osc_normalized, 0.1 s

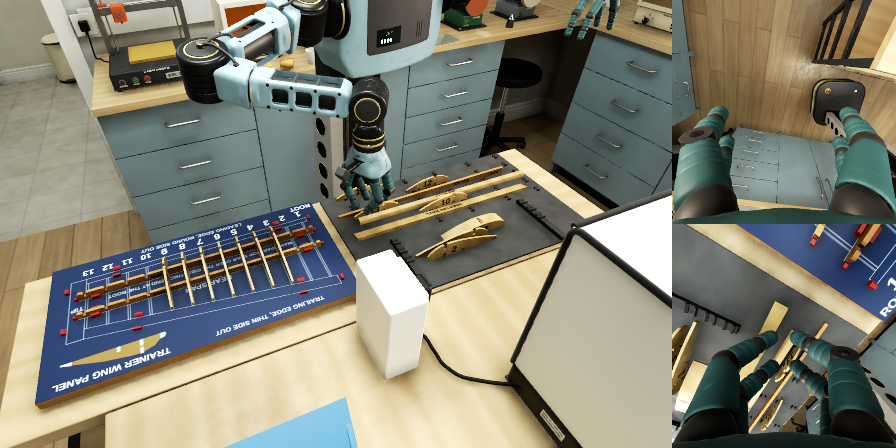R 381 -292 937, 0 0 -100, -95 -31 0, 12, tips 19 -14 131, 19 14 131, -19 14 131, -19 -14 131. L 303 506 1111, 0 0 -100, 0 -100 0, 112, tips 19 66 131, 19 -66 131, -19 -66 131, -19 66 131. Base. Camera 931 -714 1482, -64 40 -66, 55 83 -3

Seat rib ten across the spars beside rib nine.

[0.033, 0.136, 0.002, 0.005, -0.002, -0.090, 0.80, 0.000, 0.000, 0.000, 0.000, 0.000, 0.000, 0.000, 0.000, 0.000, 0.000, 0.000, 0.000, 0.000, 0.000, 0.000, 0.000, 0.000, 0.000, -1.00, 0.000, 0.000, 0.000, 0.000, 0.000, 0.000, 0.000, 0.000, 0.000, 0.000, 0.000, 0.000, 0.000, 0.000, 0.000]
